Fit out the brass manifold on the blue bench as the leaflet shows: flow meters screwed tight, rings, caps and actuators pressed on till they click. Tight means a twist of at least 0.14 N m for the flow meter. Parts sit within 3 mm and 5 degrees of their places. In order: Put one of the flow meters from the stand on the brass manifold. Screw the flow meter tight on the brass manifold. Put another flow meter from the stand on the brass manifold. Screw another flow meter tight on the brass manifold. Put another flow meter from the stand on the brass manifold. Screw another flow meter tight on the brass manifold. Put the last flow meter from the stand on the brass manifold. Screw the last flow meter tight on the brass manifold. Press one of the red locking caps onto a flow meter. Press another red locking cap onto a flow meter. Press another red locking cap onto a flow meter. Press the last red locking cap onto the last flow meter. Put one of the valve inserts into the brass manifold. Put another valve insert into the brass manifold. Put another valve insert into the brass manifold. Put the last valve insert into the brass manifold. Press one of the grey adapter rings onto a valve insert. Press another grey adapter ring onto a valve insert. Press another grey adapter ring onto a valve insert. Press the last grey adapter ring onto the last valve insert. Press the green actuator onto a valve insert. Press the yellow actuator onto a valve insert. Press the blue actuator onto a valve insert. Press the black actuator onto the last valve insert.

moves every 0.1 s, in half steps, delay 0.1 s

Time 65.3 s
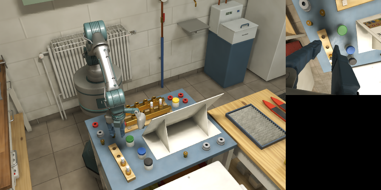C539 R462747467500600505600500506035e434644543

R524534424492440499500
R522534453492462499500
R515532478494480499500
R509518493496492499500
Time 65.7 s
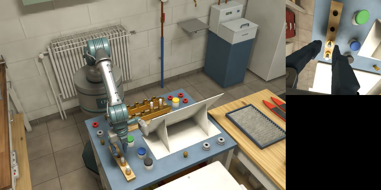C539 R466755452500600501590500544035e437656535

hold
hold
hold
R501498504500500500500
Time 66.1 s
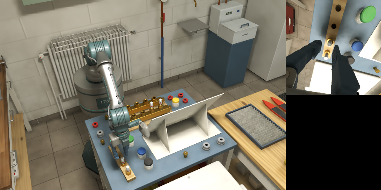C539 R467756452500600500589500546035e437657535

R501502504
R501522504
R503544504
R503560504
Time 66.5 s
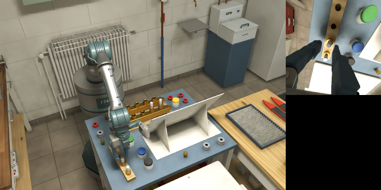C539 R467761452500600500589500546035e438659534

R501564504
R500556502
R498542502
R496522503
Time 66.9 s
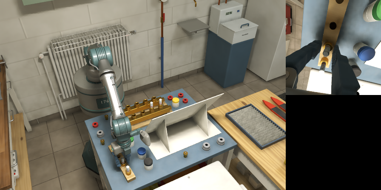C539 R467774452500600500589500546035e439665531

R494504501
R496496501
hold
R500498502500500500480
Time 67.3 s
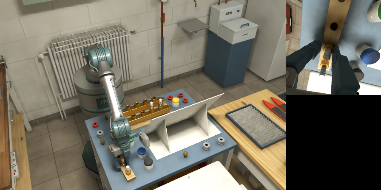C539 R466775452500600500589500546035e438665531

hold
hold
hold
hold
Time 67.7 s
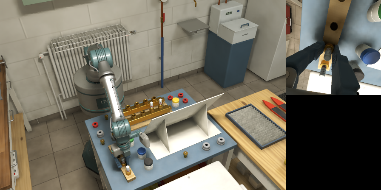C539 R466775451500600500589500546026e438666531

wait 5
R503496504
hold
hold
hold
